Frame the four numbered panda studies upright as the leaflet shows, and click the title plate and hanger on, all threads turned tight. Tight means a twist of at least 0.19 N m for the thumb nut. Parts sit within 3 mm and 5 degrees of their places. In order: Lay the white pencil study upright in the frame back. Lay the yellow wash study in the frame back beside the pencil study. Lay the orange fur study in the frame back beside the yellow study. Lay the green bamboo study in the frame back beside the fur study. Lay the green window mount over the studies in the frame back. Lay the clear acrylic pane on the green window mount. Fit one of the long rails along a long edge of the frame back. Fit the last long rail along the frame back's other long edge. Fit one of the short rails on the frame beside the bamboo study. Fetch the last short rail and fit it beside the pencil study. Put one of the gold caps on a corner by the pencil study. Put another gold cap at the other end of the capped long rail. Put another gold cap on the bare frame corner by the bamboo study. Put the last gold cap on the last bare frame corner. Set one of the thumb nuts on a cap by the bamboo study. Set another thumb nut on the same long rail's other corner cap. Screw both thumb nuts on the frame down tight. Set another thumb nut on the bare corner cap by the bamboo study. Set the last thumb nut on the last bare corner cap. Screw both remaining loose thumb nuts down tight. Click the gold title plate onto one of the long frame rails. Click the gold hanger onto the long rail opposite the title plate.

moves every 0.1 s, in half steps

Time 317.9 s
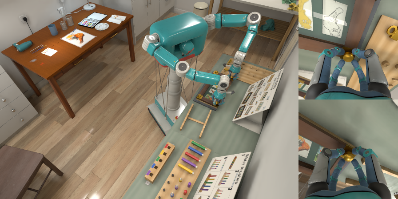C550 R615797489501600499436500423029t500479623i521500623m500521623r479500623e548738516 L660797553500600500447500585029t500521623i521500623m500479623r479500623e687703607

R498496502502384502500e502488498 L500496500500382500500
R500498502500384500500 L502498502500384500500
R500498500500384500500 L500498502500384500500e500498500
R500496502500384500500 L498498502500384500500
R500496502500382500500 L498498502500382500500
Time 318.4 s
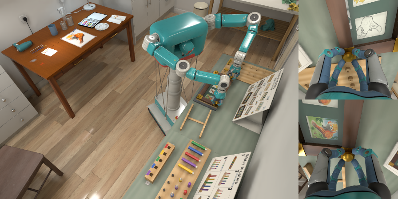C550 R616797489501600499540499408029t500479623i521500623m500521623r479500623e548736516 L660797553500600500400500491029t500521623i521500623m500479623r479500623e688703608

R498498502502384502500 L500498502500382498500e500498500
R498496502502384502500 L500496502500382498500
R498496502500384502500 L498496502500384500500
R498498500500384500500 L498498502500384500500e500500498
R500498502500384500500 L500498502500382500500
